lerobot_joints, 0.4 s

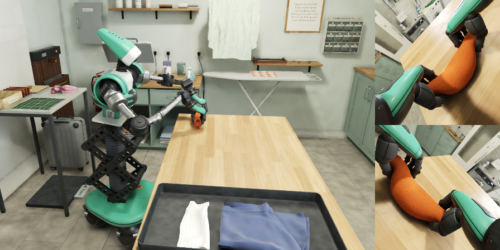R joints 58 33 -46 105 44 -80 29, 562 -79 177, -1 5 -100, 93 36 1, 17, tips 15 18 125, 22 50 125, 4 49 127, -13 48 122, -28 49 110. L joints 77 43 -70 108 53 -68 43, 550 72 178, 0 -5 -100, -93 36 -2, 30, tips 15 -23 125, 21 -67 125, 4 -68 125, -12 -62 122, -28 -63 109. Torso joints 218. Base. Camera 717 -1901 879, -12 92 -37, 99 12 0
{"right_j1.pos": 58.4, "right_j2.pos": 33.2, "right_j3.pos": -45.6, "right_j4.pos": 104.7, "right_j5.pos": 43.9, "right_j6.pos": -80.1, "right_j7.pos": 29.3, "right_grip.pos": 18, "right_thumb_x.pos": 15.4, "right_thumb_y.pos": 17.5, "right_thumb_z.pos": 124.9, "right_index_x.pos": 21.8, "right_index_y.pos": 50.2, "right_index_z.pos": 125.3, "right_middle_x.pos": 4.0, "right_middle_y.pos": 48.9, "right_middle_z.pos": 126.7, "right_ring_x.pos": -13.1, "right_ring_y.pos": 47.9, "right_ring_z.pos": 122.2, "right_little_x.pos": -27.6, "right_little_y.pos": 48.7, "right_little_z.pos": 109.6, "left_j1.pos": 77.5, "left_j2.pos": 43.4, "left_j3.pos": -70.3, "left_j4.pos": 107.8, "left_j5.pos": 53.3, "left_j6.pos": -68.4, "left_j7.pos": 43.3, "left_grip.pos": 31, "left_thumb_x.pos": 15.1, "left_thumb_y.pos": -22.7, "left_thumb_z.pos": 124.6, "left_index_x.pos": 21.3, "left_index_y.pos": -67.0, "left_index_z.pos": 125.4, "left_middle_x.pos": 3.8, "left_middle_y.pos": -67.6, "left_middle_z.pos": 125.4, "left_ring_x.pos": -12.3, "left_ring_y.pos": -62.3, "left_ring_z.pos": 122.0, "left_little_x.pos": -28.0, "left_little_y.pos": -63.1, "left_little_z.pos": 109.3, "t1.pos": 218.4, "forward.pos": 0.0, "left.pos": 0.0, "turn_left.pos": 0.0}

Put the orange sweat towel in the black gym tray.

{"right_j1.pos": 60.6, "right_j2.pos": 33.3, "right_j3.pos": -44.5, "right_j4.pos": 107.1, "right_j5.pos": 43.9, "right_j6.pos": -83.3, "right_j7.pos": 30.7, "right_grip.pos": 2, "right_thumb_x.pos": 14.6, "right_thumb_y.pos": 24.9, "right_thumb_z.pos": 124.1, "right_index_x.pos": 21.2, "right_index_y.pos": 46.3, "right_index_z.pos": 123.9, "right_middle_x.pos": 3.7, "right_middle_y.pos": 46.8, "right_middle_z.pos": 124.9, "right_ring_x.pos": -13.0, "right_ring_y.pos": 47.3, "right_ring_z.pos": 122.0, "right_little_x.pos": -27.6, "right_little_y.pos": 48.7, "right_little_z.pos": 109.6, "left_j1.pos": 79.6, "left_j2.pos": 43.7, "left_j3.pos": -68.5, "left_j4.pos": 109.8, "left_j5.pos": 53.4, "left_j6.pos": -71.7, "left_j7.pos": 45.1, "left_grip.pos": 29, "left_thumb_x.pos": 14.7, "left_thumb_y.pos": -24.4, "left_thumb_z.pos": 124.3, "left_index_x.pos": 21.2, "left_index_y.pos": -66.1, "left_index_z.pos": 125.2, "left_middle_x.pos": 3.8, "left_middle_y.pos": -67.5, "left_middle_z.pos": 125.4, "left_ring_x.pos": -12.3, "left_ring_y.pos": -61.4, "left_ring_z.pos": 121.8, "left_little_x.pos": -27.9, "left_little_y.pos": -63.1, "left_little_z.pos": 109.3, "t1.pos": 218.5, "forward.pos": -0.2, "left.pos": 0.0, "turn_left.pos": 0.0}
